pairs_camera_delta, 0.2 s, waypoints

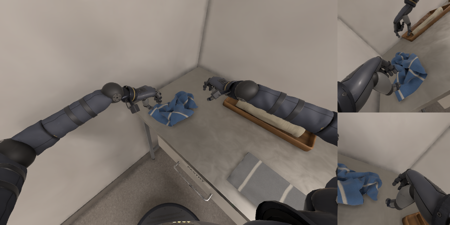R 192 -98 658, -18 35 92, -27 -92 30, 28, tips 15 15 124, 15 73 125, 6 43 75, -10 40 66, -21 39 60. L -67 -38 639, 24 47 85, -73 66 -17, 28, tips 15 -26 124, 21 -68 126, 4 -68 125, -13 -69 122, -28 -71 110. Base. Head -8 49. Camera 1438, 0 -66 -75

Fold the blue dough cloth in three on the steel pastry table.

R: position x=-18 y=-9 z=+7 rotation rx=-3.0 ry=+5.0 rz=+4.9 grip=-10 thumb thumb_x=+0 thumb_y=+9 thumb_z=+0 index index_x=+0 index_y=-6 index_z=+0 ring ring_x=+0 ring_y=+0 ring_z=+0 little little_x=+0 little_y=+0 little_z=+0 | L: position x=-12 y=-2 z=+13 rotation rx=-1.5 ry=-0.9 rz=+2.1 grip=+1 thumb thumb_x=+0 thumb_y=+0 thumb_z=+0 index index_x=+0 index_y=+0 index_z=+0 middle middle_x=+0 middle_y=+0 middle_z=+0 ring ring_x=+0 ring_y=+0 ring_z=+0 little little_x=+0 little_y=+0 little_z=+0 | base forward=+0 left=+0 turn_left=+0.0
